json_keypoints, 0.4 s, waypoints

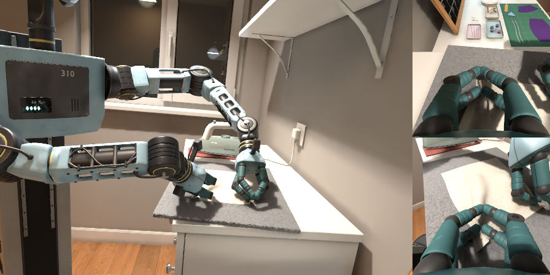R 450 255 895, -20 80 -57, 97 24 0, 0, tips 19 -1 129, 19 8 130, -19 7 124, -19 -9 124. L 567 323 894, 53 -55 -65, -72 -69 0, 0, tips 19 3 131, 19 -6 133, -19 -6 124, -19 8 125. Camera 898 -252 1182, -65 73 -21, 73 68 9
{"right": {"points": [473.2, 159.7, 963.4, 440.0, 252.9, 894.7, 459.5, 257.6, 894.7], "thumb": [18.6, -1.2, 129.5], "index": [18.6, 8.4, 130.2], "middle": [-18.6, 7.1, 123.6], "ring": [-18.6, -8.5, 124.2]}, "left": {"points": [503.0, 389.3, 972.0, 559.3, 316.5, 894.4, 573.7, 330.4, 894.4], "thumb": [18.6, 3.2, 131.3], "index": [18.6, -6.0, 133.0], "middle": [-18.6, -6.5, 124.3], "ring": [-18.6, 8.4, 125.0]}}

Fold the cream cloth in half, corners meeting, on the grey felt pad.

{"right": {"points": [474.7, 160.3, 959.8, 442.1, 253.6, 891.0, 461.5, 258.2, 891.0], "thumb": [18.6, 21.8, 116.5], "index": [18.6, -28.3, 106.6], "middle": [-18.6, -5.1, 118.6], "ring": [-18.6, 7.5, 117.9]}, "left": {"points": [503.9, 389.7, 968.7, 560.2, 316.9, 891.0, 574.6, 330.8, 891.0], "thumb": [18.6, -21.2, 116.0], "index": [18.6, 32.0, 105.4], "middle": [-18.6, 4.5, 119.2], "ring": [-18.6, -5.6, 118.1]}}
